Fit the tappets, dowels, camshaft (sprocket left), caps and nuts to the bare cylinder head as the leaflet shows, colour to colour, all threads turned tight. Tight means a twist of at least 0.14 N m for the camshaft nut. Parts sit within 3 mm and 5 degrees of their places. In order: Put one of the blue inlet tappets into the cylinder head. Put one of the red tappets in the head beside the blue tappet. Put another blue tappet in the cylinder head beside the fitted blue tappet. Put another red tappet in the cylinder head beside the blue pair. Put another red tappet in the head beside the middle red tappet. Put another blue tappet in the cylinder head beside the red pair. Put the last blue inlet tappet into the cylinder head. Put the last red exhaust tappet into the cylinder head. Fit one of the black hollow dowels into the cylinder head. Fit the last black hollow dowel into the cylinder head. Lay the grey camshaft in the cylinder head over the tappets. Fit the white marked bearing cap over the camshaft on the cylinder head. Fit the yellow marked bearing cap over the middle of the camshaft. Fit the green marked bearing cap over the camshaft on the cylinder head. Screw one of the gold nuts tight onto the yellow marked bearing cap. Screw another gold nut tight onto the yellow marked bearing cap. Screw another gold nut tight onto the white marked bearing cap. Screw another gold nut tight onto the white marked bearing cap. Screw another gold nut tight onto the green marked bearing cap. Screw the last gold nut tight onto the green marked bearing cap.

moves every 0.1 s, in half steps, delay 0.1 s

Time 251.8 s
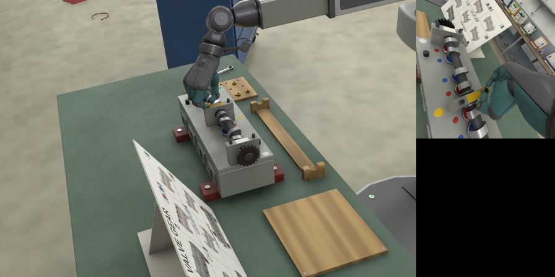C533 R483676551499600502450501413004t518532604i518564605m507536586r491532577l482532569e521624580

R496500500496390498500
R498502498499392496500
R498502498500390496500
R498502498500390496500
R498502498500398496500
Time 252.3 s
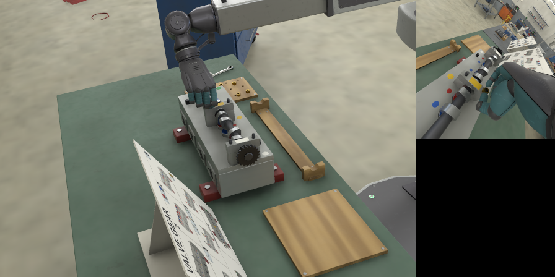C533 R482676551498600500550501414004t518532604i518564605m507536587r492532578l482532570e493625579

R498500500500438496500
R500498500500478496500
hold
hold
R498500500500502500500t499502500i500498499
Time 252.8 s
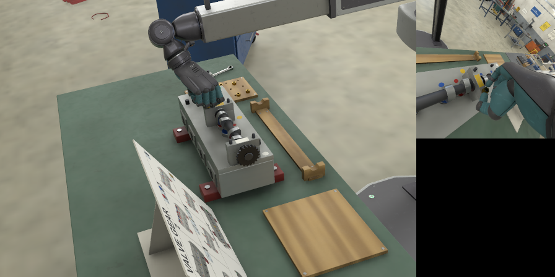C533 R483676551500600500579500439004t518532604i518564605m507536587r492532578l482532570e483625570

R498500500500504500500t500505500i501495499
R500500500500510500500
R500500502500520500500i501496499
R500500502500552500500t500497500i499500500
R500500502500586500500t500500499i500498499m500499499r500500499
